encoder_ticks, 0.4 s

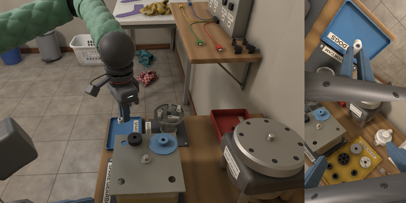R joints 52 30 -13 131 66 -106 173, 662 -169 254, 58 51 -64, 80 -49 34, 110. L joints 103 56 -97 126 -82 89 -82, 617 218 69, 0 0 -100, -49 87 0, 9. Torso joints 466. Camera 701 -277 502, 0 79 -61, 100 -1 -2
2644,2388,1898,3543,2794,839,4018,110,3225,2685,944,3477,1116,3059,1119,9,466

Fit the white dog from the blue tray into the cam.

2645,2388,1898,3543,2795,839,4018,110,3269,2676,934,3435,1152,3071,1605,0,466
